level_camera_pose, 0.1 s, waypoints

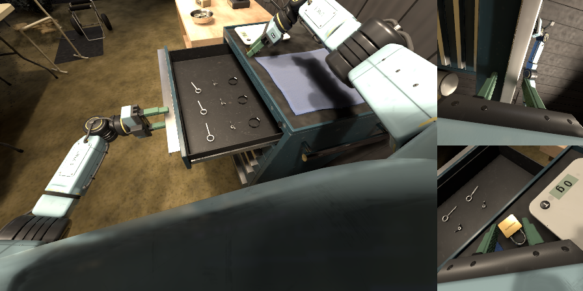R 137 312 649, -61 77 20, 31 0 95, 51. L -172 372 338, 97 -1 26, 0 -100 -1, 53. Camera 436, 0 86 52, 100 0 0
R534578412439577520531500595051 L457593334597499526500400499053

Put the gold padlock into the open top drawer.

R532567411438576520531500595041 L443593331596500527501400498056
